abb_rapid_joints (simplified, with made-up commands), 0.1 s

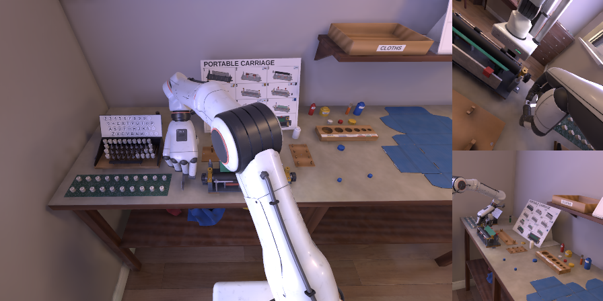R joints -26 41 69 -32 129 156, 525 266 19, 1 0 -100, -100 -5 -1, 1, tips 24 49 154, 26 81 157, 9 62 90, -14 59 81, -31 59 73. Torso joints 409. Base. Camera 24 156 628, 71 -2 -71, -2 -100 0
MoveAbsJ [-26.1,41.1,69.3,-32.4,129.3,155.8], v10, fine, tool0;
g_MoveTo 0.9;
Set_thumb [24.2,49.3,153.9];
Set_index [26.2,81.0,156.8];
Set_middle [9.3,62.1,90.5];
Set_ring [-13.8,58.6,80.8];
Set_little [-30.7,59.1,73.1];
Set_torso [409.0];
Set_base [0.0,0.0,0.0];

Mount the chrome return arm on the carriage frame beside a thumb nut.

MoveAbsJ [-26.1,39.4,66.7,-37.2,136.8,151.9], v300, fine, tool0;
g_MoveTo 0.4;
Set_thumb [25.5,59.0,149.9];
Set_index [27.8,71.3,152.0];
Set_middle [9.3,63.5,90.0];
Set_ring [-14.7,60.0,80.2];
Set_little [-30.4,59.5,72.3];
